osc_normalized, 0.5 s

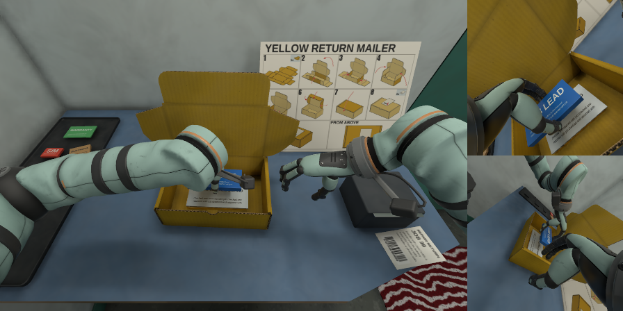R 427 -132 929, 4 14 -99, 34 93 14, 45, tips 12 11 104, 17 68 106, 4 68 105. L 489 37 885, 0 1 -100, -100 5 0, 47, tips 12 -9 104, 18 -68 105, 3 -68 105. Base. Head 0 35. Camera 195 -2 1285, 67 0 -74, 0 -100 0

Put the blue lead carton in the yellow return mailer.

[-0.001, 0.003, 0.001, 0.000, 0.000, 0.000, -0.11, 0.000, 0.000, 0.000, 0.000, 0.000, 0.000, 0.000, 0.000, 0.000, 0.004, -0.014, -0.317, 0.000, 0.000, 0.000, 0.21, 0.000, 0.000, 0.000, 0.000, 0.000, 0.000, 0.000, 0.000, 0.000, 0.000, 0.000, 0.000, 0.000, 0.000]
